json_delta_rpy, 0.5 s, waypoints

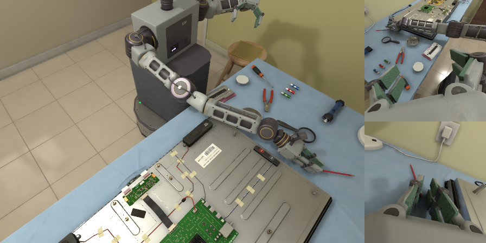R 1005 -205 30, 95 8 -31, 8 -100 1, 18. L 419 140 265, 36 -71 -61, -79 -58 20, 110. Camera 856 -833 818, -39 46 -80, 75 66 0

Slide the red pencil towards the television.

{"right": {"position": {"x": 2.5, "y": -18.9, "z": 0.9}, "rotation": {"roll": 0.0, "pitch": -0.4, "yaw": -7.4}}, "left": {"position": {"x": 0.1, "y": 0.0, "z": -0.1}}}
